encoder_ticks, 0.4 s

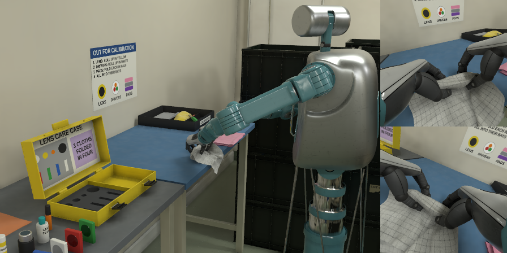R joints 45 20 -56 88 20 -55 63, 563 -27 846, 6 39 -92, 100 0 6, 15, tips 15 32 124, 21 62 125, 4 62 125. L joints 69 30 -95 86 22 -29 103, 565 33 846, 5 -56 -82, -100 0 -6, 11, tips 15 -34 124, 21 -60 126, 4 -61 125. Torso joints 326. Base. Camera -137 1762 1462, 38 -89 -26, -92 -40 1
2557,2271,1414,3045,2278,1427,2769,15,15,32,124,21,62,125,4,62,125,2836,2393,963,3028,2302,1717,3223,11,15,-34,124,21,-60,126,4,-61,125,326,0,0,2048

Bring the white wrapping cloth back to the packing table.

2572,2260,1414,3010,2298,1437,2752,14,15,32,124,21,62,125,4,61,125,2851,2381,950,3000,2333,1731,3206,10,15,-35,124,21,-59,126,4,-61,125,326,0,0,2048
